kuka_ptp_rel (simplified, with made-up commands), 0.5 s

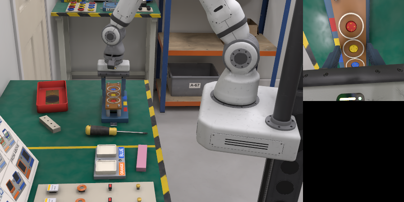R joints 2 29 124 0 26 72, 492 -15 65, 1 0 -100, 96 27 1, 58. Torso joints 500. Base. Camera 135 1241 691, 15 -88 -45, -98 -19 4

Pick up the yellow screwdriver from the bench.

PTP_REL {A1 -0.19, A2 -3.09, A3 -0.47, A4 0.62, A5 3.72, A6 -1.59}
GRIP(66.3)
